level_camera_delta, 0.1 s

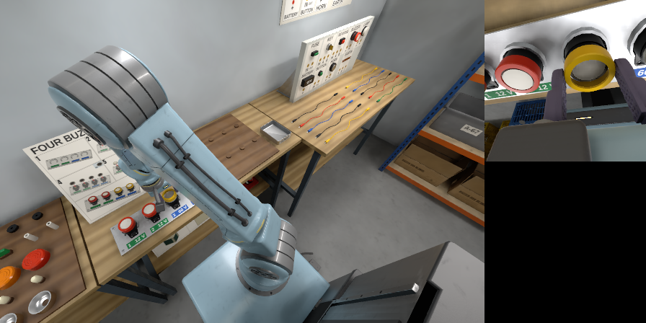R -283 603 334, 1 100 -1, 76 0 65, 47. Base. Camera 1466, 0 77 64, 100 0 0

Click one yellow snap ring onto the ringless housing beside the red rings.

R501490500500500500489 B500500500
